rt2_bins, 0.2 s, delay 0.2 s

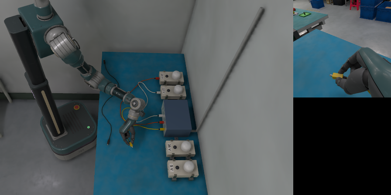R 186 -623 832, -8 -67 -73, -99 14 -2, 0, tips 14 38 124, 16 58 125, 7 45 63, -10 42 56, -22 41 51. Base. Camera -192 -1138 2224, 37 43 -82, 83 -55 9

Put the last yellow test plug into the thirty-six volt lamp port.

0 140 117 128 127 128 156 254 128 128 128 128 128 128 128 128 128 128 128 128 128 128 128 128 128 128
